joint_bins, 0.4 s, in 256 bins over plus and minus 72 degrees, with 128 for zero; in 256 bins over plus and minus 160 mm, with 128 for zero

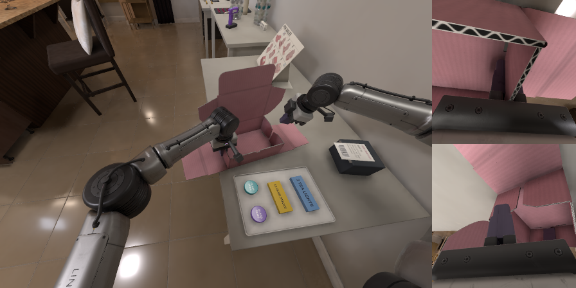R joints 118 76 -118 107 93 -69 -32, 505 -439 119, 31 11 -95, -85 48 -22, 0. L joints 83 -11 -89 63 83 -89 70, 520 -174 26, 0 0 -100, 6 100 0, 3. Torso joints 173. Base. Head -22 55. Camera 228 -28 532, 54 -22 -81, -37 -93 0

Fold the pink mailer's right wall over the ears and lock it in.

117 126 130 90 172 114 130 0 128 128 128 128 128 128 128 0 128 128 128 128 128 128
